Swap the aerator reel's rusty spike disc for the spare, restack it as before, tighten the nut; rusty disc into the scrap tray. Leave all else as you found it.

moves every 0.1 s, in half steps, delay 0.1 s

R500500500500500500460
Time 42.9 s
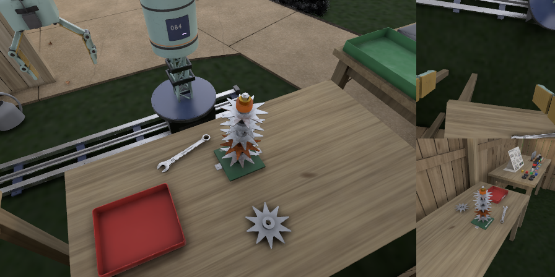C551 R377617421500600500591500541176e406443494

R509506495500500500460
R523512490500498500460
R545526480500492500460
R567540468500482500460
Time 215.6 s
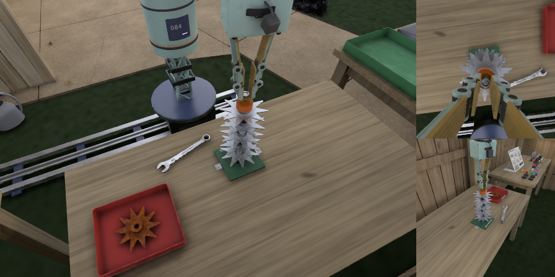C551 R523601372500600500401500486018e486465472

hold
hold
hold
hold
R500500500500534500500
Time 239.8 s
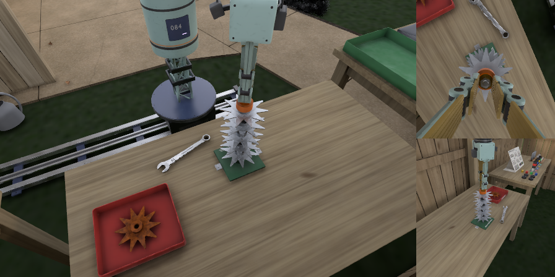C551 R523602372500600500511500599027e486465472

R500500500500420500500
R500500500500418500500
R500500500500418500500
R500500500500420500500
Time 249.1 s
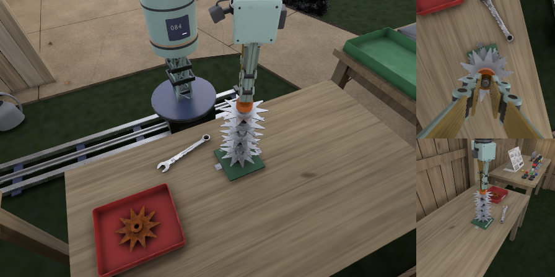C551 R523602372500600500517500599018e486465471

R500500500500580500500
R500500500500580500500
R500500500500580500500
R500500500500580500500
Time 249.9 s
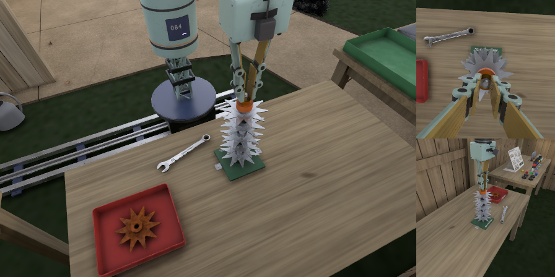C551 R523602372500600499598500518018e486465472

R500500500502582499500
R500500500502582499500
R500500500500580500500
R501500502500580500500
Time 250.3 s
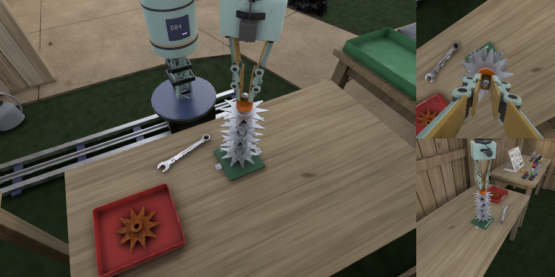C551 R523602372500600500594500465019e486465471

R501500502500580500500
R500500500500580500500
R500500500500580500500
R500500500500582500500
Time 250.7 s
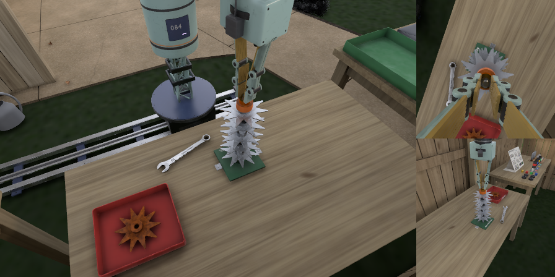C551 R523602372500600500557500418018e486465471

R501500502500582500500
R501500502500580500500
R500500500500580500500
R500500500500580500500
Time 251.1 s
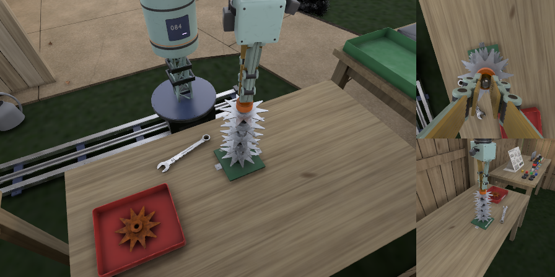C551 R523602372499600500499500400018e487466471

R500500500499580498500
R501500502499574498500
R500500500500564500500
R500500500503540500500
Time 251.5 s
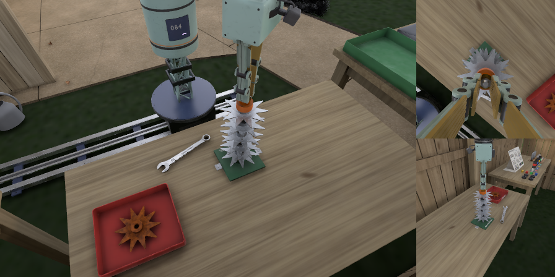C551 R523602372500600499440499420020e486465472

hold
hold
R501500502497502500522
hold
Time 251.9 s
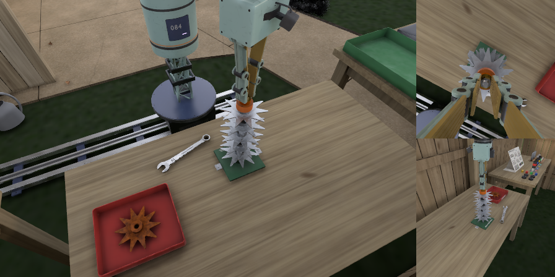C551 R523602372500600500431500428020e486465471

R500500500500500500500
hold
hold
hold
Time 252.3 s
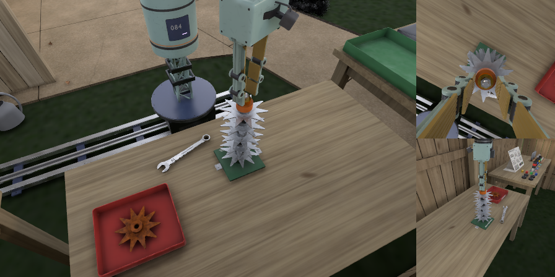C551 R523602372500600500431500428043e486465471

hold
hold
R500484500500500500508
R498466501500498500500
R487452503500490500500
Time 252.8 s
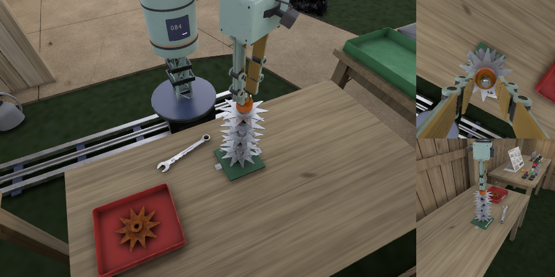C551 R523599372500600500431500428043e486464473

R472454504500480500500
R455470505500466500500
R444490506501452502500
R442508504503438500500
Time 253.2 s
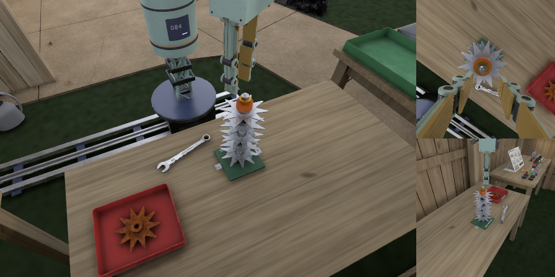C551 R514593373500600499451499413051e480459476

R447516506502428499500
R449522507500424500500
R455526505500424503500
R460528504500424503500
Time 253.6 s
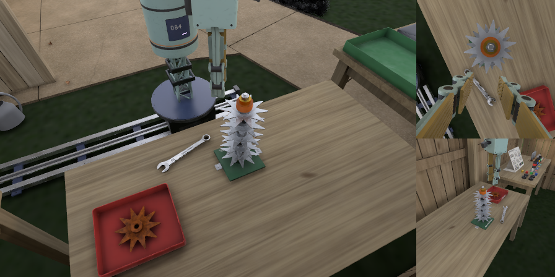C551 R503597374501600500505500400051e475457475

R462530504501422502500
R462532504501422502500
R465534504500424500500
R465534504500424500500
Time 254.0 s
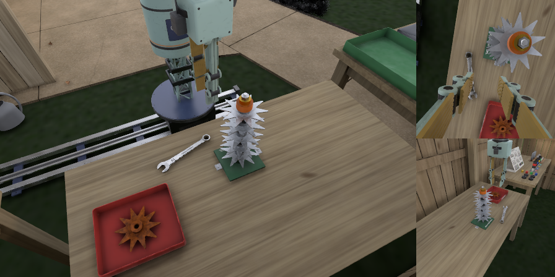C551 R495604375500600500559500420051e471459473

R465534504498422501500
R468538502498422501500
R468538505500422500500
R470538503500424500500
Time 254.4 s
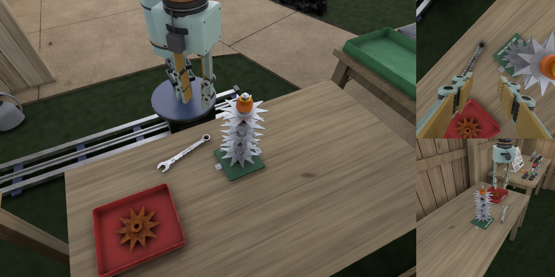C551 R488612376501600500594500466051e468460471

R472540504498424501500
R474542503498422501500
R474542503500422503500
R475544504501424502500
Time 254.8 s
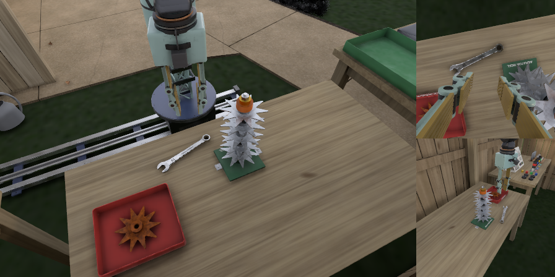C551 R483620376500600500599500517051e466462469

R478544504500424500500
R478544502500422500500
R481544502498422501500
R483546501497422500500
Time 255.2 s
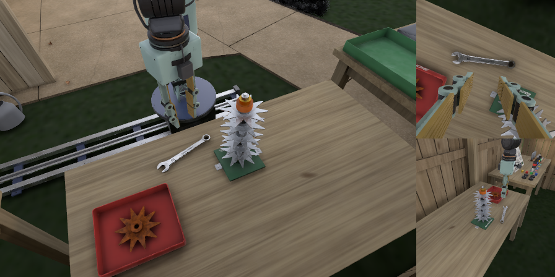C551 R478629377500600501573500569051e464466465

R484546502500424500500
R483546501500424500500
R486548501500422500500
R486546501497422500500
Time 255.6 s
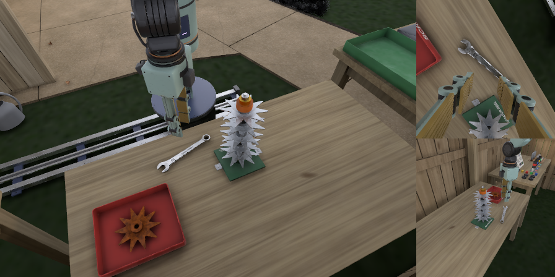C551 R474641377500600501515499599051e462473459

R488548501497424500500
R490554503498426501500
R491558502500430500500
R493562501500440500500
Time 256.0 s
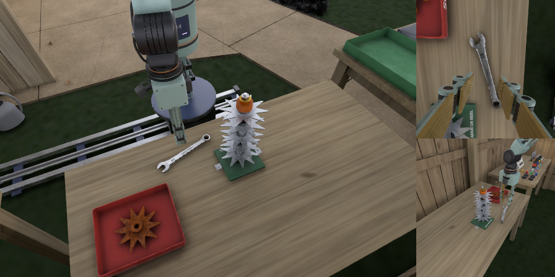C551 R472651378500600500466500594051e461477456

R493560501498452501500
R496554501498468501500
R498546501497484500500
R498530501499494498500
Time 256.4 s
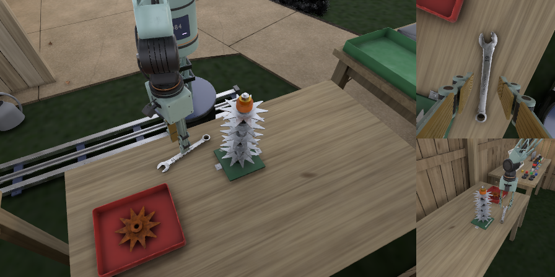C551 R471663377500600500438500579051e461485451

R500514500
R500504500
hold
hold
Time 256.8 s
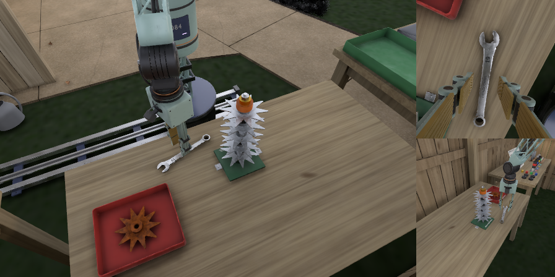C551 R471667378501600500437500578051e461488449

hold
R499514498
R499530498
R500542500
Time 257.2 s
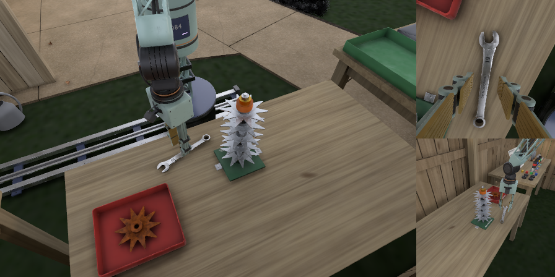C551 R471670378501600500437500578051e461490448

R500542500
R500532500498500501500
R500520500
R500508500
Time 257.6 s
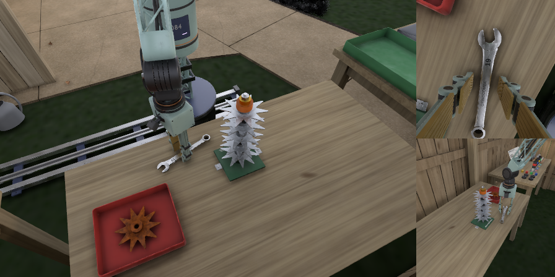C551 R471676378500600500437500578051e462495445

R500504500
hold
R500498500500500500460
R500500500500500500460
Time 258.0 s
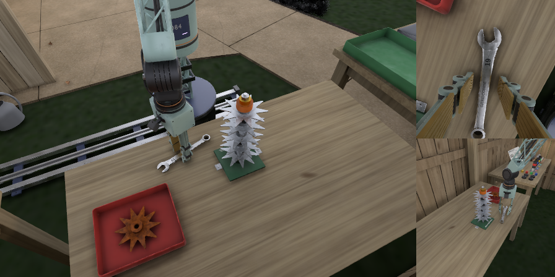C551 R471677378500600500437500578051e462496445

R500500500500500500460
R500500500500500500462
hold
hold
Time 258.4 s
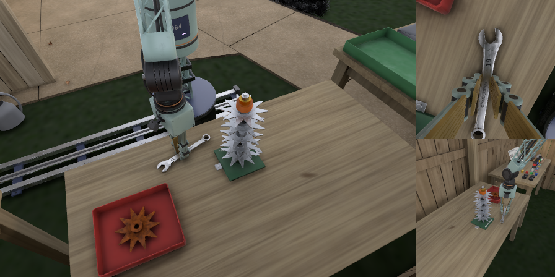C551 R471677378500600500437500578020e462496445

hold
hold
R500484500
R503462500
R508428504500498500500
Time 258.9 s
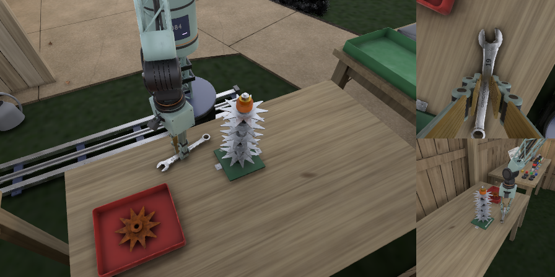C551 R471673378500600500437500578020e462493446

R515406509500494500500
R526394517503486500500
R536396520503482500500
R543400525503480500500
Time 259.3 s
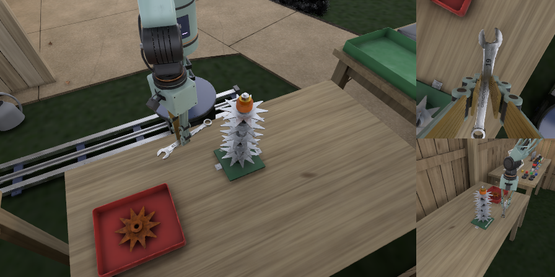C551 R476652381500600499431501572020e464477457

R548402529503478500500
R555406531503476500500
R559410533503476500500
R562412533503476500500
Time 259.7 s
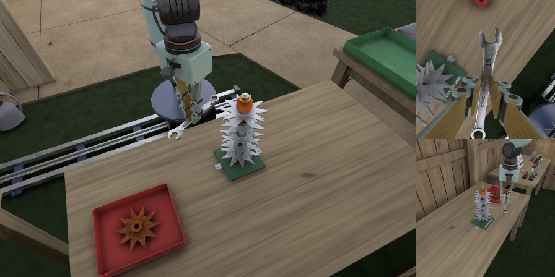C551 R485635386500600499421500561020e468466466

R566414535504478499500
R568418535504478499500
R571420536502476499500
R576424535502476499500
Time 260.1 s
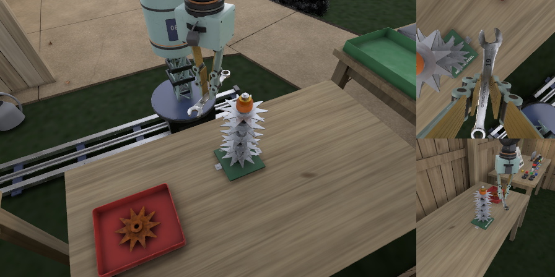C551 R499616394499600499412500547020e474455478

R578426535502478499500
R582434530503480498500
R582442527503482498500
R575464515502488499500
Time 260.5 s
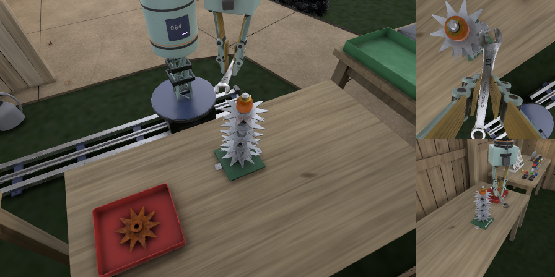C551 R519600402500600499405500530020e483446491

R560488502502494499500
R537508489
R519522482
R506520482500498497500
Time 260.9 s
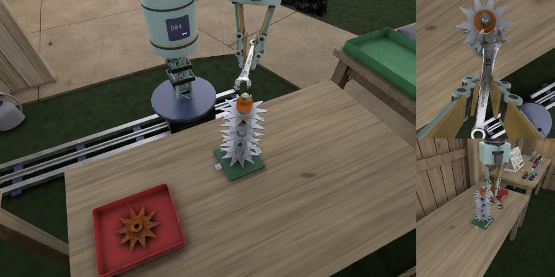C551 R528599402499600500404499528020e488448491

R501512489
hold
hold
hold
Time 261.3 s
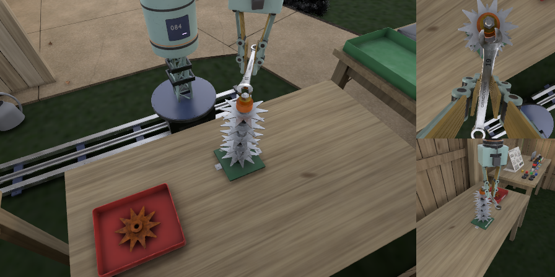C551 R528602399500600500404500527020e488450488

R500500500
R499500496
R500500490
R499500488
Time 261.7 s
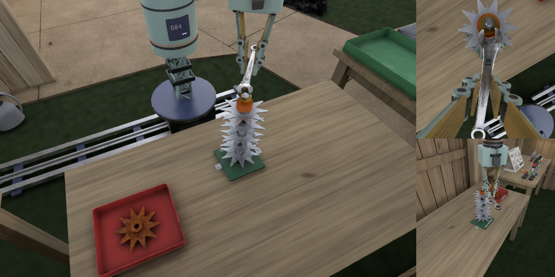C551 R528602399500600500404500527020e488451487

R501500489
R501500489
R501498489
R500498490
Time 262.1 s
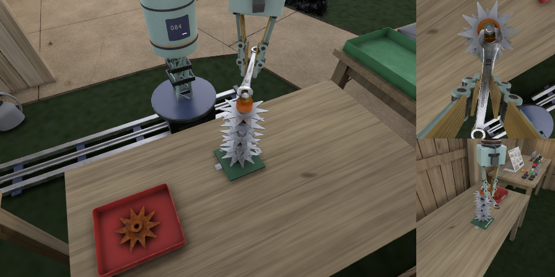C551 R528602396500600500404500527020e488452486

R500498490
R501500489
R501500489
hold
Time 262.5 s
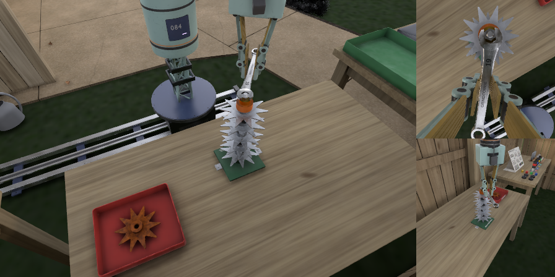C551 R528602394500600500404500527020e488453485

hold
R500498500
hold
R500498500500502500500
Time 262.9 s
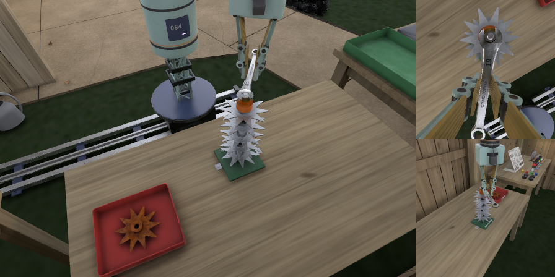C551 R528602393500600500404500527020e488453484

R506500498500508500500
R512498499500514500500
R521500494500524500500
R525498490499534498500
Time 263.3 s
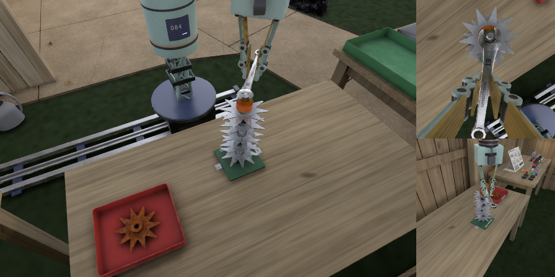C551 R530602393499600500407499537020e490455484

R527500486499538498500
R526500485498536497500
R525500483498536497500
R524498481498536497500
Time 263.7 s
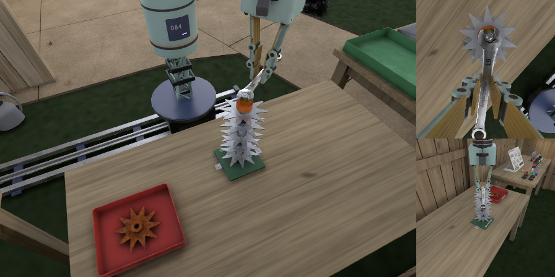C551 R535602391498600501419498559020e493457482

R522500480496536495500
R521500478496536495500
R520500477496538495500
R520500474498538497500
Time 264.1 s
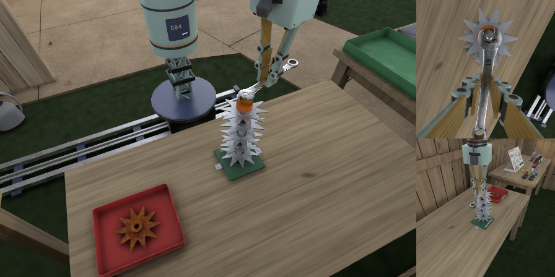C551 R540602386498600501441498581020e496462479

R517500474496536495500
R516500472495538497500
R512500470495538497500
R511500469495538497500
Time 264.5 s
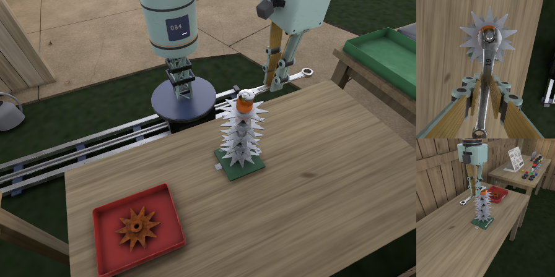C551 R543602381498600502465498594020e498467475

R508498468495538497500
R508500468495538497500
R505500468496540498500
R502500468494538499500
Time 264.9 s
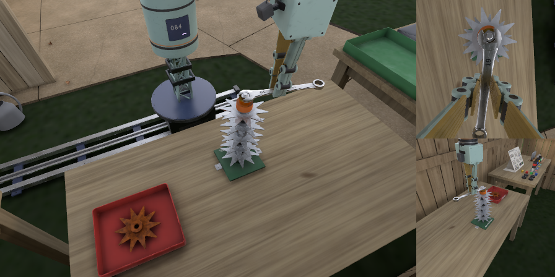C551 R545602375499600503492497600020e499472471

R501500472493532498500
R500500477493524498500
hold
hold
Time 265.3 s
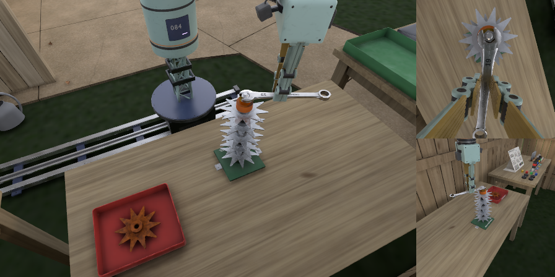C551 R545602372500600502508498600020e499474470

hold
R499498493497504500500
R499498488497510500500
R499498486497514500500
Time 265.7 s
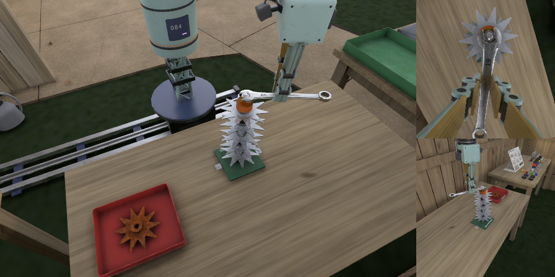C551 R545602371500600501509499600020e499473470

R498500484497516500500
R496498482497518500500
R496498482497518500500
R496498482497518500500
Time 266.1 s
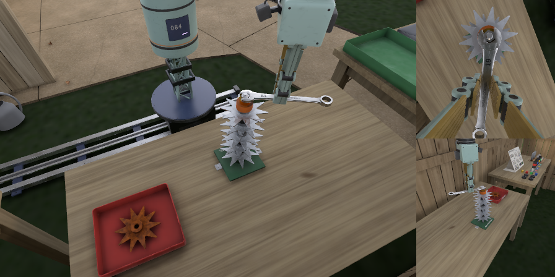C551 R545602369500600502520498598020e499476468

R496498482497518500500
R496498482496518498500
R496498482494518499500
R494500482496518501500
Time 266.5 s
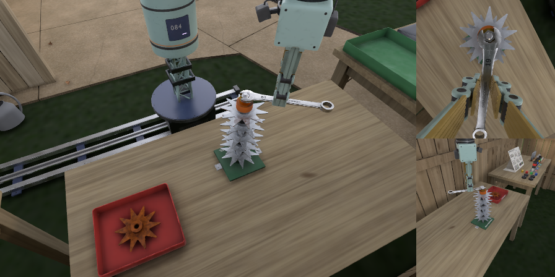C551 R544602367500600502529499596020e498477467

R494500482497520500500
R494498482497520500500
R494498482496518501500
R494498482496518501500
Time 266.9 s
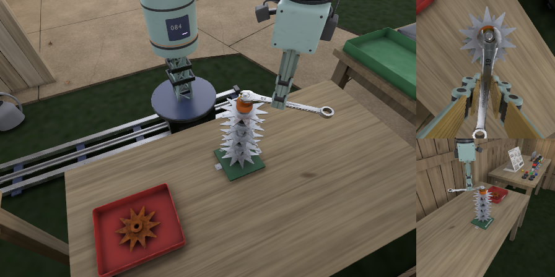C551 R544602365500600502538498592020e498479465

R492498483496518501500
R492498483496518501500
R491498482496520501500
R491498482496520501500
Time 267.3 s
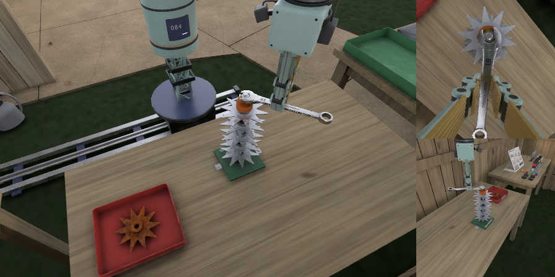C551 R543602363500600502547498588020e498480464

R489498483496520501500
R489498483496518501500
R489498483496518501500
R489498483496520501500
